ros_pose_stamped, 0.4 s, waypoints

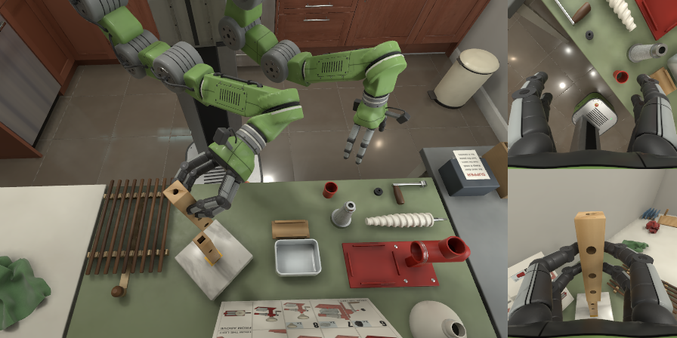R 624 18 401, 60 -76 -24, -79 -62 -2, 26, tips 18 -22 146, 18 20 146, -18 20 146, -18 -21 146. L 402 489 210, 15 13 -98, 71 -71 2, 126, tips 18 74 147, 18 -74 147, -18 -74 147, -18 74 147. Base. Camera 831 125 854, -50 4 -86, 11 99 -2
right_pose: {position: {x: 0.6239, y: 0.0177, z: 0.4005}, orientation: {x: 0.706, y: -0.350, z: 0.556, w: 0.263}}
right_gripper: {position: 0.0259}
right_thumb: {thumb_x: 0.0185, thumb_y: -0.0217, thumb_z: 0.1459}
right_index: {index_x: 0.0184, index_y: 0.0202, index_z: 0.1461}
right_middle: {middle_x: -0.0184, middle_y: 0.0203, middle_z: 0.1460}
right_ring: {ring_x: -0.0184, ring_y: -0.0215, ring_z: 0.1461}
left_pose: {position: {x: 0.4017, y: 0.4893, z: 0.2099}, orientation: {x: -0.919, y: -0.381, z: -0.095, w: 0.030}}
left_gripper: {position: 0.1261}
left_thumb: {thumb_x: 0.0184, thumb_y: 0.0740, thumb_z: 0.1466}
left_index: {index_x: 0.0184, index_y: -0.0741, index_z: 0.1465}
left_middle: {middle_x: -0.0184, middle_y: -0.0741, middle_z: 0.1465}
left_ring: {ring_x: -0.0184, ring_y: 0.0741, ring_z: 0.1465}
base: {forward: 0.0000, left: 0.0000, turn_left: 0.000}

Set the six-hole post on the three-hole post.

right_pose: {position: {x: 0.6411, y: 0.0115, z: 0.4025}, orientation: {x: 0.689, y: -0.321, z: 0.589, w: 0.274}}
right_gripper: {position: 0.0109}
right_thumb: {thumb_x: 0.0185, thumb_y: -0.0027, thumb_z: 0.1383}
right_index: {index_x: 0.0184, index_y: -0.0087, index_z: 0.1334}
right_middle: {middle_x: -0.0184, middle_y: -0.0080, middle_z: 0.1335}
right_ring: {ring_x: -0.0184, ring_y: 0.0082, ring_z: 0.1333}
left_pose: {position: {x: 0.4016, y: 0.4892, z: 0.2099}, orientation: {x: -0.919, y: -0.381, z: -0.094, w: 0.030}}
